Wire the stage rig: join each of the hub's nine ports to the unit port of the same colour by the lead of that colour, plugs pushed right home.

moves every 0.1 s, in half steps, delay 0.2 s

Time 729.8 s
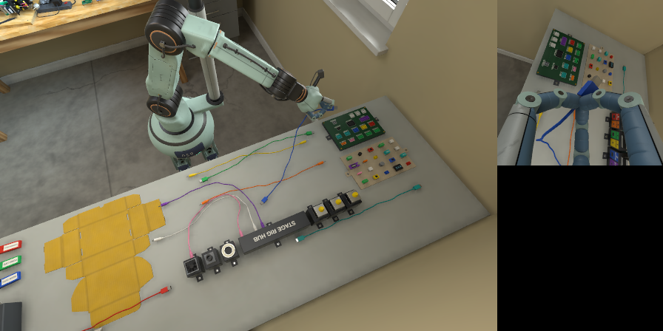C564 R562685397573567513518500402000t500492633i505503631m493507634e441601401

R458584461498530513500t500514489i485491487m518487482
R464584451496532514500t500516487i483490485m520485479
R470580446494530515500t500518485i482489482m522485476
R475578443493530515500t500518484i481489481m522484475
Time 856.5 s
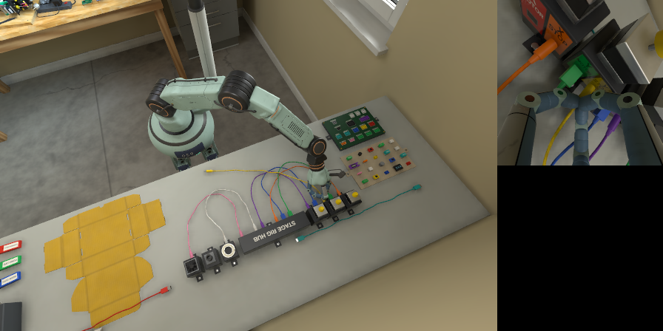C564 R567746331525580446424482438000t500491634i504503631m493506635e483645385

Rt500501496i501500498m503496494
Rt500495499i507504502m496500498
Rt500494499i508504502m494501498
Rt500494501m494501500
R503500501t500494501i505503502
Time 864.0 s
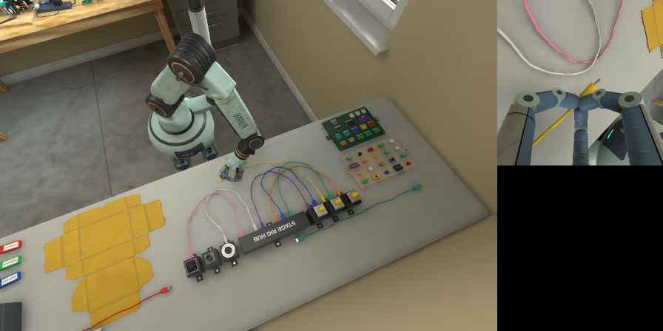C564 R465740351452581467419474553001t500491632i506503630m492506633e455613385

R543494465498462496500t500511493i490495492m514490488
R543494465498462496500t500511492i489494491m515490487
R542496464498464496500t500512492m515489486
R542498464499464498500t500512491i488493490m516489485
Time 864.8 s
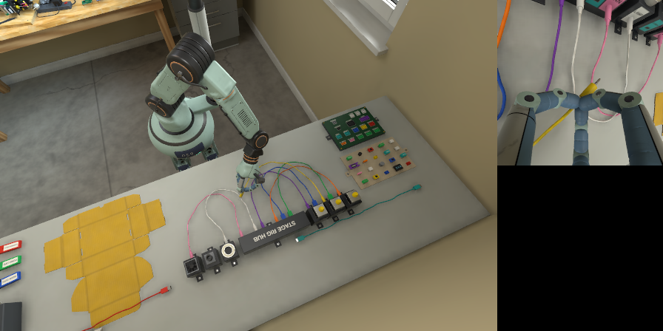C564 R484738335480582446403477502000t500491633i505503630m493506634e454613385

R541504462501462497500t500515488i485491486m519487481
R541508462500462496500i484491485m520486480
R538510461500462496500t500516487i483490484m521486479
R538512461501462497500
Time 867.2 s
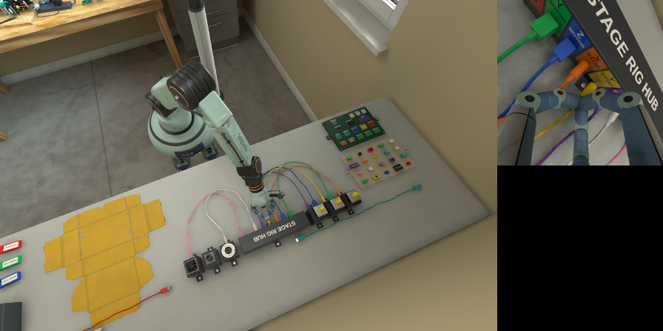C564 R507747310526580447426482435000t500491633i505503631m493506634e454622370

Rt500518485i481489482m523485476
hold
R504500491
R505500488
R506500485
R504500486
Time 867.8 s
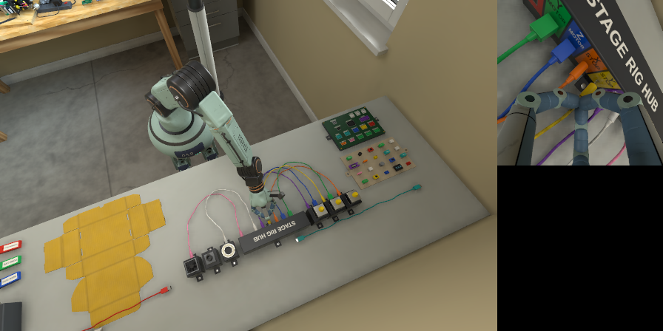C564 R508747310526580447426482435000t500491633i505503631m493506634e454622370

hold
R505500488
hold
hold
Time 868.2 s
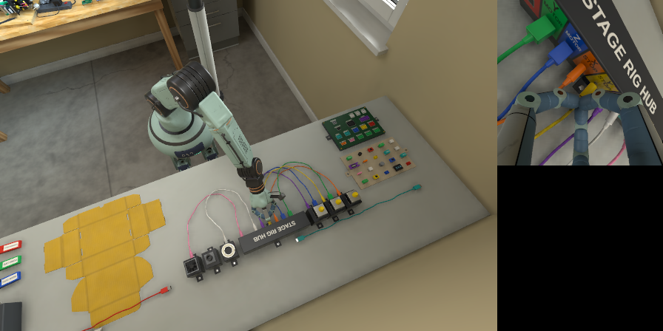C564 R508746309526580447426482435000t500491633i505503631m493506634e454622369

R504500486
R507500483
R507500480
R508502477
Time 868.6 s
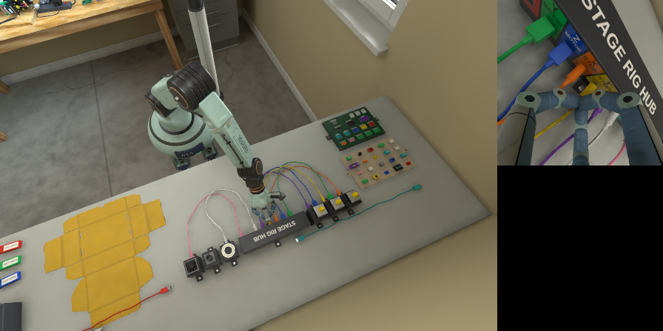C564 R508746309526581447426482435000t500491633i505503631m493506634e455622369

hold
Rm524485475
hold
hold
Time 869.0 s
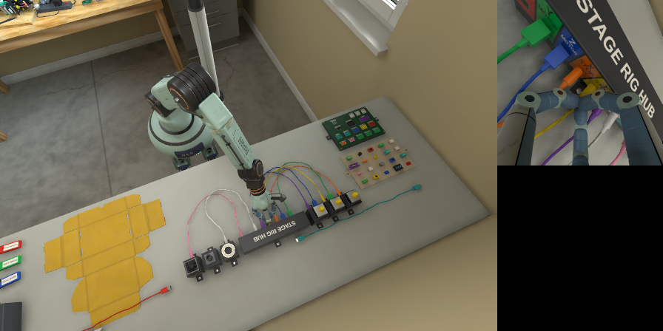C564 R509746307527581447426482435000t500491634i504503631m492506634e455623369

R502500492
R501500497
R500502500i482489481
R499502503
hold
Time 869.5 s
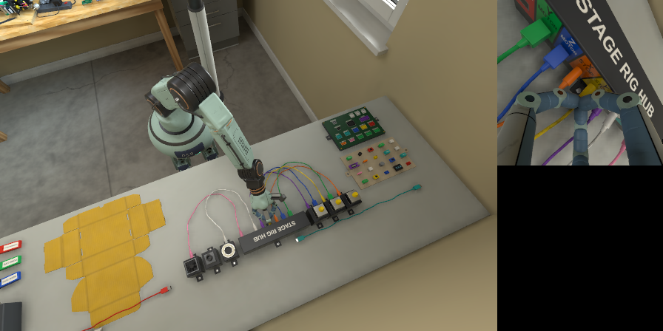C564 R508746307526580447426482436000t500491634i505503631m492506635e455623369

Rt500517486i483490484m522486478
Rt500519484i481489481m523485475
hold
hold
Rm523484475
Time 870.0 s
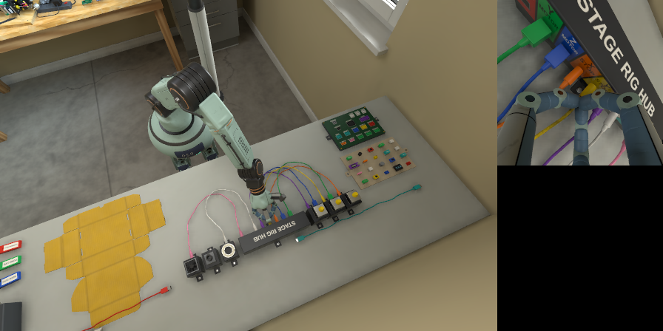C564 R508746308526580447426482436000t500492634i505503631m493507635e455622369

Rt500518485
Rt500514488i485491485m519486480
Rt500504494i496497494m507493490
Rt500496498i506503500m497499497
Rt500494499i508504501m494500498
R500500500t500493501i507504503m493501500
Rt500494502m493501501
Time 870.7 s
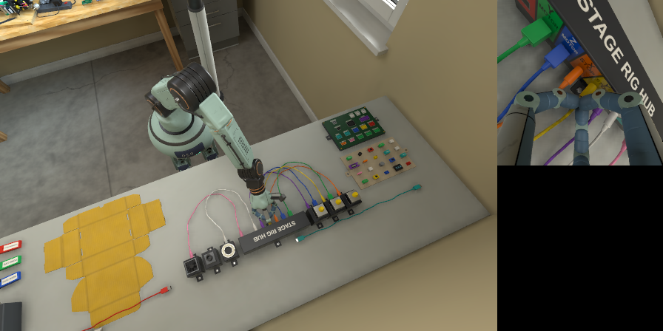C564 R508746308526580447426482436001t500491632i506503630m493507633e455623369

Rt500495502
Rm496502501
hold
Rm497502501
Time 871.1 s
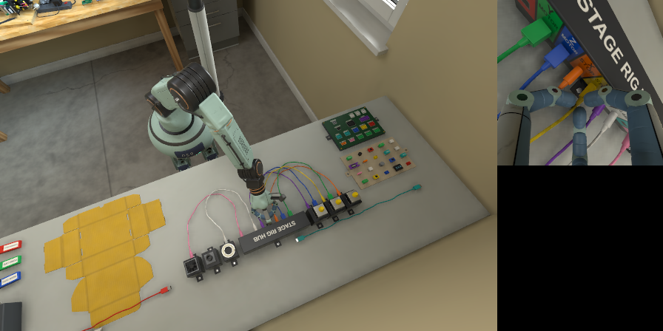C564 R508746308527580447426482435013t500485632i513507633m487506632e455623369

hold
Rt500499501
hold
Rm498502502
R500498500t500495501i504503500m495504502
R494476501501490502500t500492501i505503500m493505502
R485446501504476503500t500492501m492505501
R464424492505468502500t500497500
R445422482506464503500t500502499i501501500m500500499
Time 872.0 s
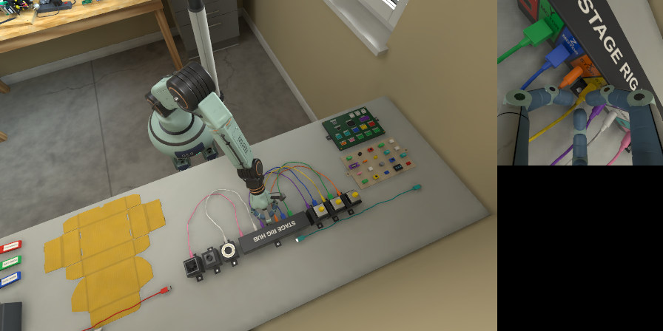C564 R508745308528581448428481433022t500480633i515509633m483509633e453621370

R426434470506466506500m503498499
R414450460504468507500
R409464454504466507500
R404474450506466506500
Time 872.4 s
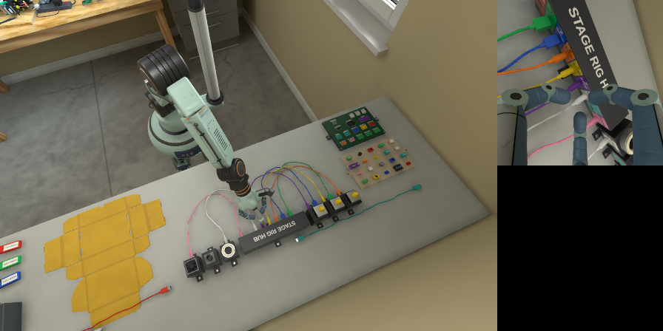C564 R497729305537583459448482417027t500479633i518510633m480512633e437610373

R402486446506468506500
R404494445505466504500
R404500445504464503500
R406504444503464501500
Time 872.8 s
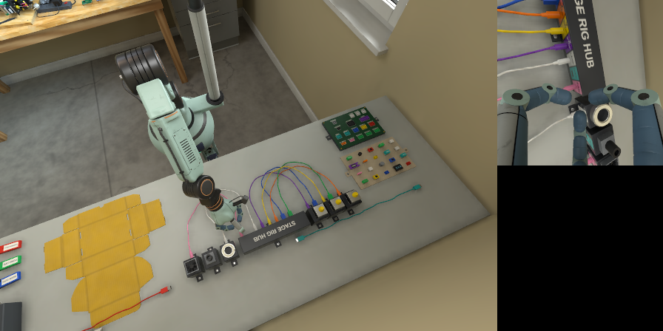C564 R477722294542586472471483406025t500479633i518510633m482510633e426608370

R406510444503464501500
R409514447502464499500
R415516449501464497500
R420518450498464496500
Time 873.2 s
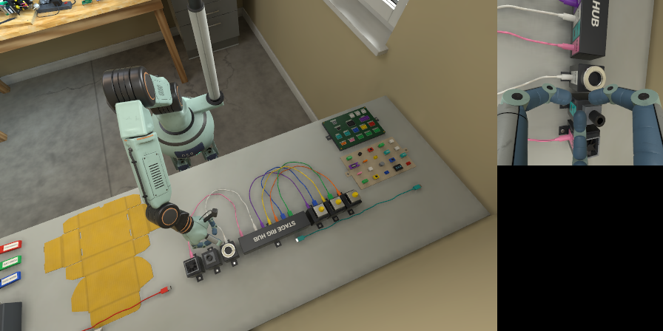C564 R456723282548587486498485401025t500479633i518510633m482510633e417614359

R423522451497462495500
R427524454496462493500
R429528454493464492500
R435530456492464493500
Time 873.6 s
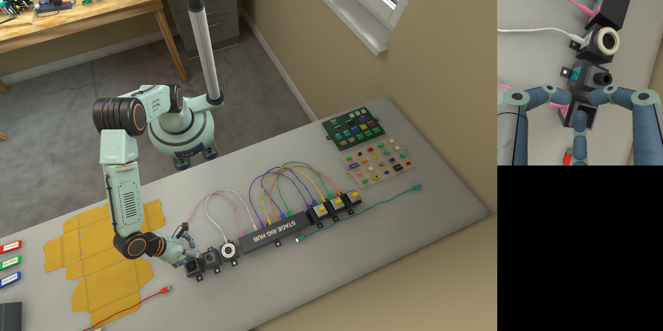C564 R436727271553585501529483406025t500479633i518510633m482510633e406630342

R439534460492464493500
R445538462492464493500
R458544468492466493500
R474548478492466493500
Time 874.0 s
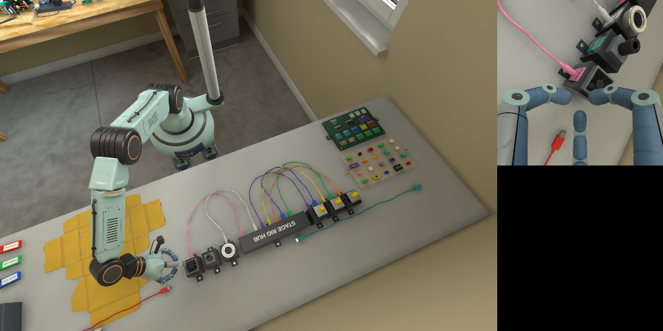C564 R424733263556582511550477417025t500479633i518510633m482510633e399644334

R489534488494478497500
R495514496497492499500
hold
hold
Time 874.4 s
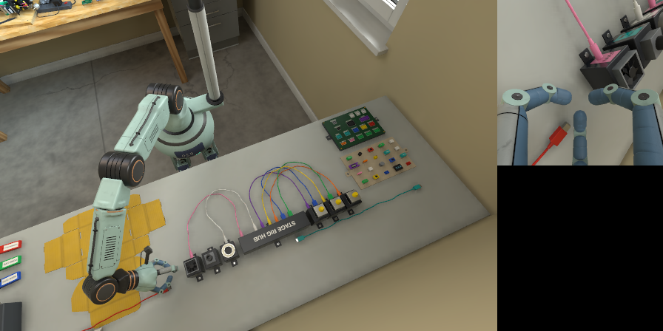C564 R417742258556581519567471432025t500479633i518510633m482510633e395663327

hold
B501497500
B505490500
R499502498 B509483500
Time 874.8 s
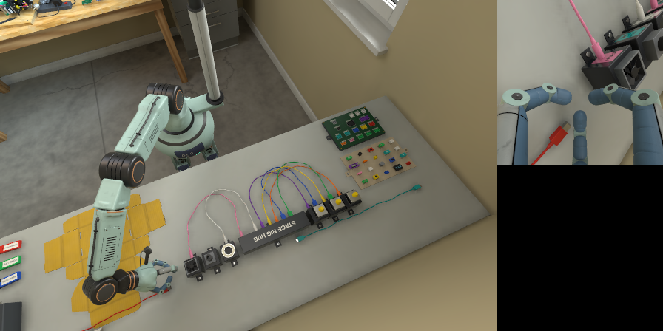C564 R417742258556581519567470432025t500479633i518510633m482510633e395663327

B512476500
B514471500
B515469500
B516468500
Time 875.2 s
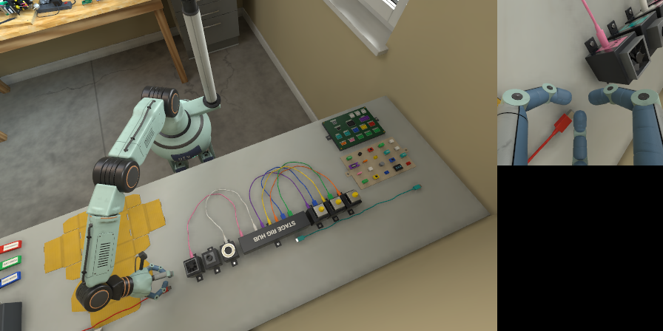C564 R412742252555581519567470432025t500479633i518510633m482510633e390663322

B515469500
B514472500
B511478500
B508484500
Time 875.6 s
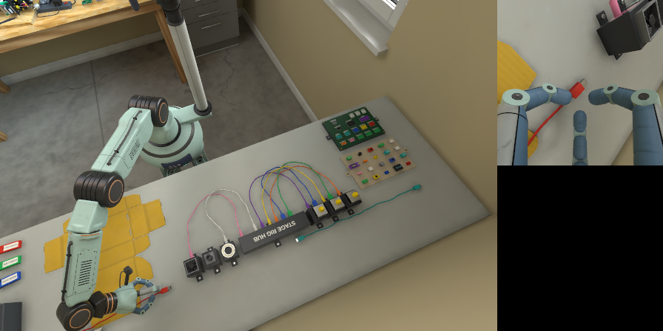C564 R402742241556581519567470432025t500479633i518510633m482510633e380663310

B504491500
hold
hold
hold
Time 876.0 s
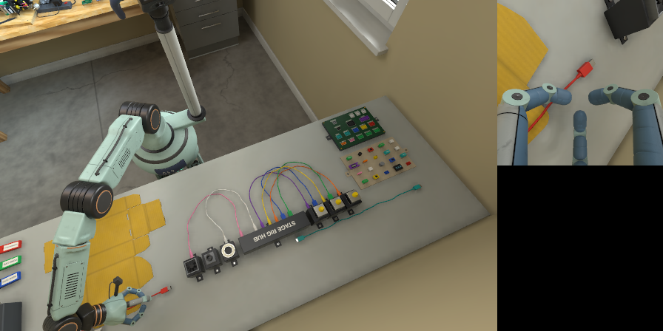C564 R396742234556581519567470432025t500479633i518510633m482510633e374664304

hold
hold
R517516511500496500500
R536530524500492500500
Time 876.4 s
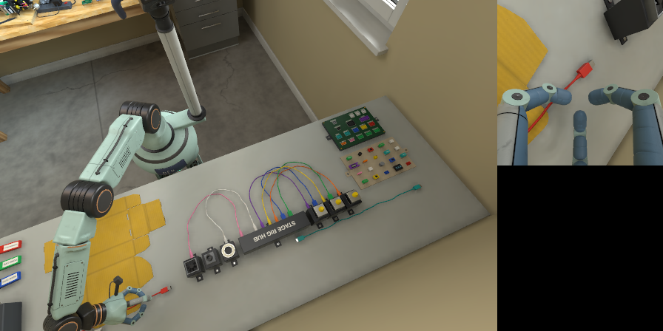C564 R396742235556581519567470432025t500479633i518510633m482510633e374664304

R538536523500492500500
R530536518500492500500
R520534512
R514528508
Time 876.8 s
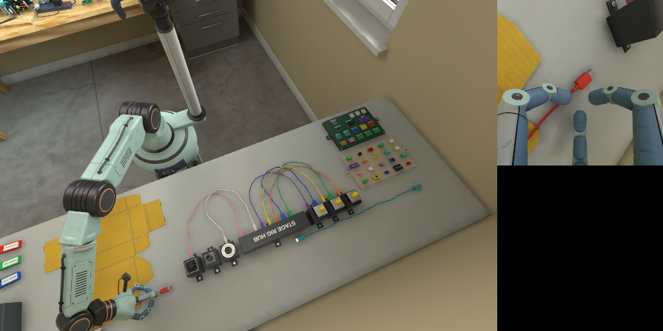C564 R402747238555581522570470435025t500479633i518510633m482510633e377662304

R506518503
hold
hold
Rm500499500
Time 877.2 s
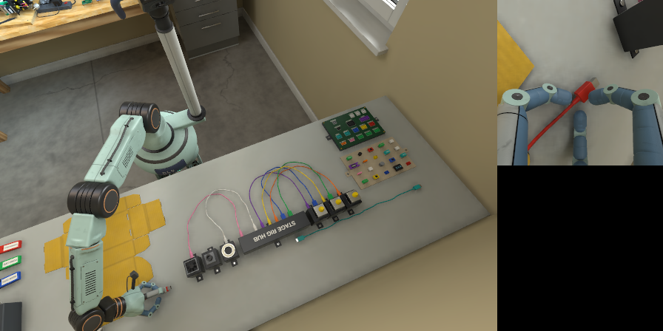C564 R405752240554581523571470436025t500480632i518510633m482511633e379664303

Rt500504501i496497500m504497500
R501508502
Rt500504500i495497500m504497500
R501508502t500504500i495497500m504497500
R503510501t500504500i495497500m504497500
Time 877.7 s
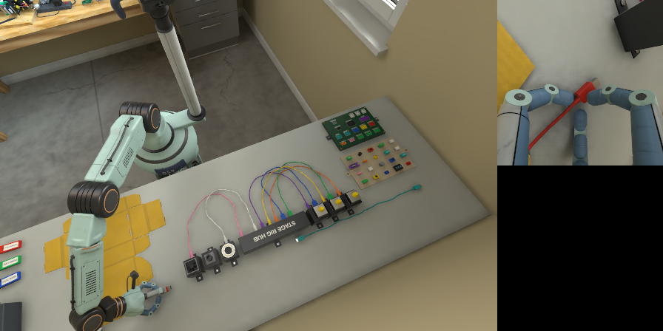C564 R405753240554581523571471436019t500483633i515509633m485509633e379664304

Rt500504500i495497499m504497500
Rt500504500i499500500m504497500
R500510500t500502500m504497500
Rt500499500m504497500
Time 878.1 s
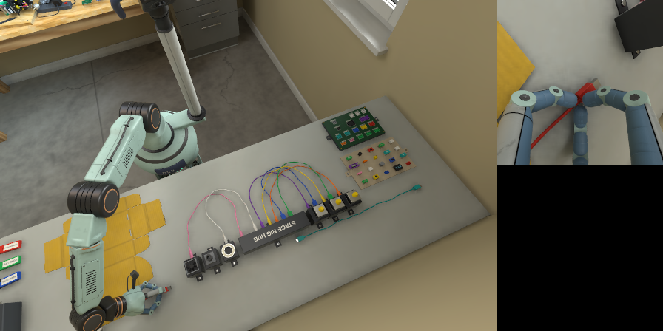C564 R405753240554581523571470436008t500488632i511506632m490506633e379664304

Rt500502499i497499499m502498498
Rt500504498i494497497m504497496
R501506502
R500498500
R502488499m505497496
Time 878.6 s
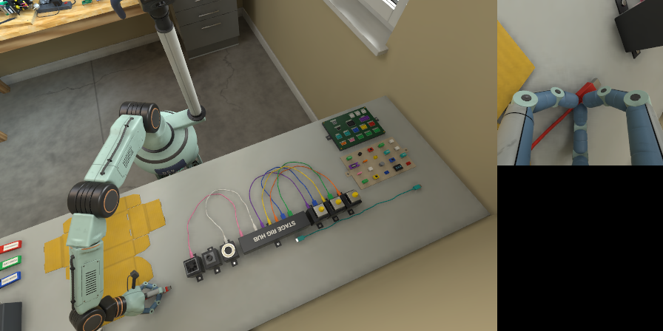C564 R405753240554581523571470436006t500489632i511506631m492505633e379664304

R500470500t500504498i497498499m506496496
R500460500t500505497i497499498m507495495
R500472500i496498498
Rt500506497m508494494
